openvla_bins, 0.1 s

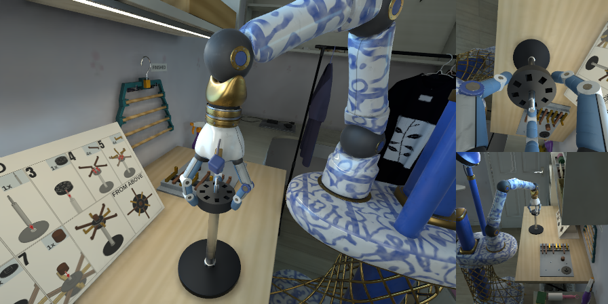R -24 83 420, -10 90 42, -84 -30 45, 73, tips 0 -45 146, 39 22 147, -37 22 146. Base. Camera 1316, 9 -91 -41

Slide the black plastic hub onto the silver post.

128 130 129 128 128 128 104 128 128 128 128 128 128 128 128 128 128 128 128
